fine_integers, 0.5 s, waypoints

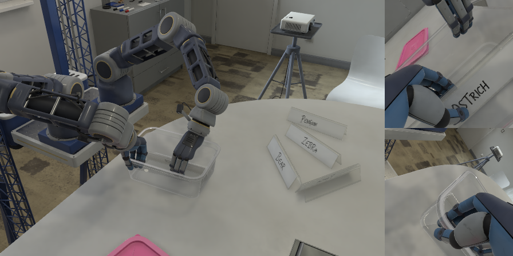R 605 -280 66, 1 -5 -100, -16 99 -5, 0, tips 13 31 104, 18 45 105, 4 44 106, -10 42 102. L 697 -190 28, -20 -2 -98, -5 100 -1, 26, tips 13 -18 105, 18 -57 105, 3 -58 105, -10 -57 102. Camera 1095 -845 663, -40 74 -55, 88 48 1
60461,-27968,6581,-2531,31249,-782,33,1276,3120,10421,1766,4461,10461,371,4366,10554,-1035,4204,10205,69743,-18971,2828,658,-29419,202,2640,1320,-1828,10451,1797,-5679,10509,317,-5778,10515,-1039,-5722,10246

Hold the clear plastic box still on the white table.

60451,-27996,6517,-2462,31253,-1034,0,1376,4420,10021,1680,3891,10268,406,3849,10294,-1000,3875,10061,69812,-18954,3072,669,-29429,183,3663,1319,-1187,10493,1781,-6250,10550,335,-6333,10540,-1051,-6257,10249
